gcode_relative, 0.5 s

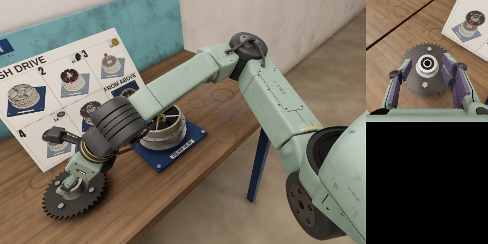R 578 398 94, 44 57 -70, 80 -61 0, 63. Base. Camera 184 275 492, 67 -31 -67, -50 -86 -10

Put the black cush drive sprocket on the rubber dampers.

G91 G1 X5.6 Y7.9 Z-7.6 A0.0 B0.0 C0.0 S58.6
